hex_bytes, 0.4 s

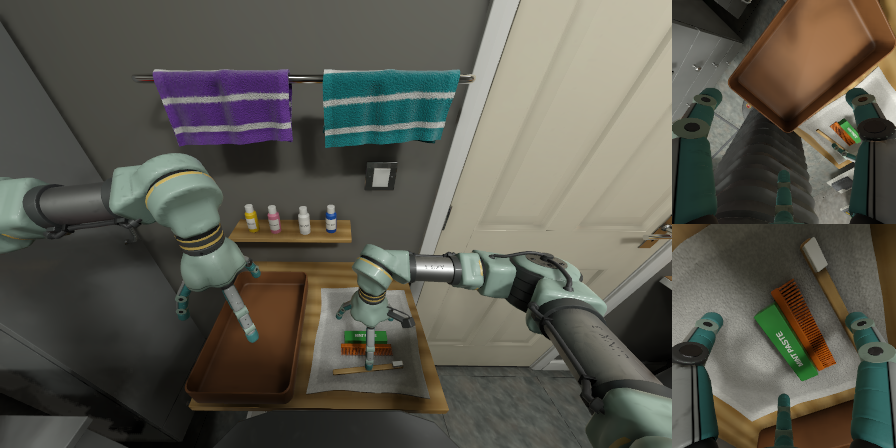R 79 564 318, 0 100 0, -88 0 -47, 142, tips 0 -81 147, 71 41 147, -71 41 147. L -198 369 259, 1 100 0, 28 0 96, 142, tips 0 82 147, 71 -41 147, -71 -41 147. Base. Head 0 35. Camera 599, 0 58 82, 100 0 0

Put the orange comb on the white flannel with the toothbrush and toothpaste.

89D8418158008037E3000800800800800800800800800800800800800800800800000800800800800800800800800800800800800800800
